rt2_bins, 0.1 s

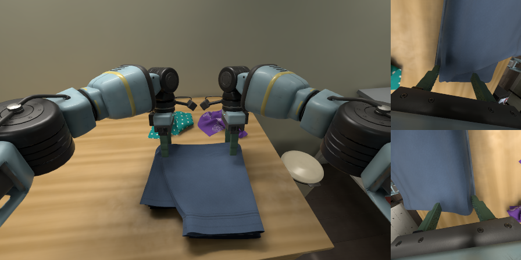R 591 -113 859, -37 -1 -93, 93 2 -37, 69. L 585 92 859, -37 0 -93, -93 -3 37, 71. Base. Head 0 43. Camera 208 0 1286, 73 0 -68, 0 -100 0

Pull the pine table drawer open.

0 126 128 135 129 121 128 84 126 128 135 128 122 128 82 128 128 128 128 128
